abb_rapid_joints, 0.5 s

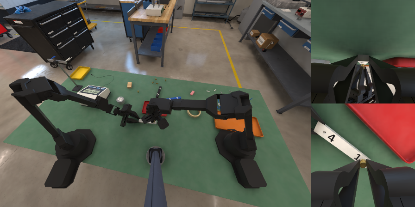R joints 73 35 74 -1 71 -142, 209 11 883, 2 -1 -100, 58 -81 2, 11. L joints 45 16 139 108 44 -152, 224 116 865, -12 -82 -56, 99 -15 2, 19. Head 0 55. Camera -88 0 1508, 57 0 -82, 0 -100 0
T_ROB_R: MoveAbsJ [73.3,35.4,74.3,-1.3,70.7,-141.8], vmax, fine, tool0;
T_ROB_R: g_MoveTo 10.8;
T_ROB_L: MoveAbsJ [44.9,15.7,139.3,107.7,44.2,-152.0], vmax, fine, tool0;
T_ROB_L: g_MoveTo 19.3;
Set_head [0.0,55.0];

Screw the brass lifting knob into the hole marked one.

T_ROB_R: MoveAbsJ [73.3,35.5,74.3,-1.2,70.6,-78.1], vmax, fine, tool0;
T_ROB_R: g_MoveTo 5.8;
T_ROB_L: MoveAbsJ [45.0,15.7,139.3,107.7,44.2,-152.0], vmax, fine, tool0;
T_ROB_L: g_MoveTo 14.6;
